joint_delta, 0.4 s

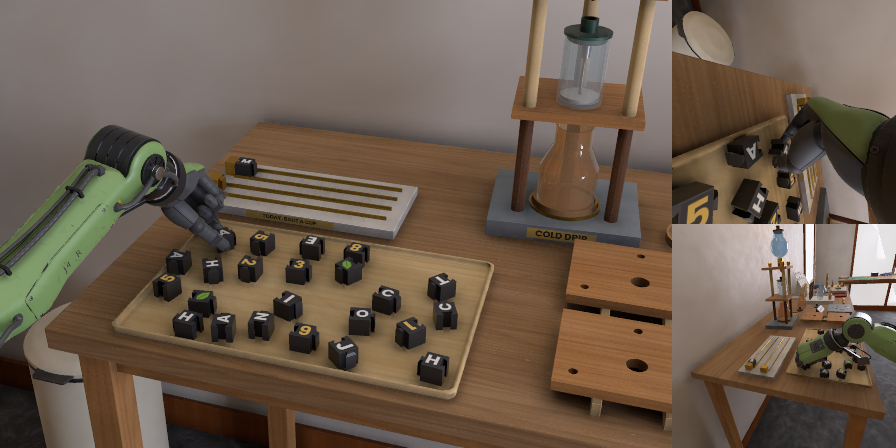R joints 4 -5 109 -63 -57, 542 -147 23, 40 -43 -81, 73 68 0, 12, tips 15 27 125, 15 65 126, 6 43 75, -10 40 66. Torso joints 682. Base. Camera -246 -778 596, 76 44 -49, 50 -87 0

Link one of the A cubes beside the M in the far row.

R538512484424624488t500506499i500495498m500500495r500500496 B500500500
